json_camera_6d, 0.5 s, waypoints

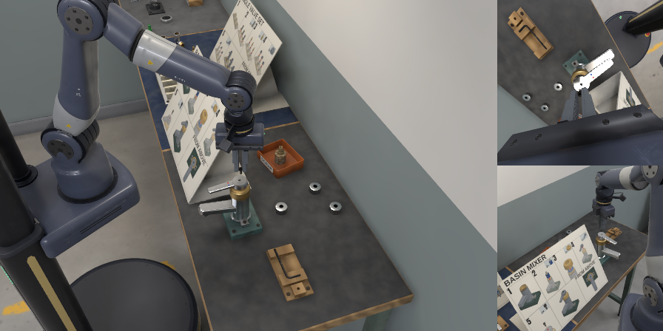R -20 1 1128, 1 72 69, -100 -2 4, 9. Base. Camera 1870, -1 -72 -69
{"arm": {"position": [-0.020, 0.001, 1.128], "rotation": [-0.043, 0.693, -0.720, -0.999, -0.024, 0.037], "gripper": 0.009}, "base": [0.000, 0.000, 0.000]}

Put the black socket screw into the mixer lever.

{"arm": {"position": [-0.025, 0.001, 1.139], "rotation": [0.096, 0.690, -0.718, -0.995, 0.072, -0.064], "gripper": 0.000}, "base": [0.000, 0.000, 0.000]}
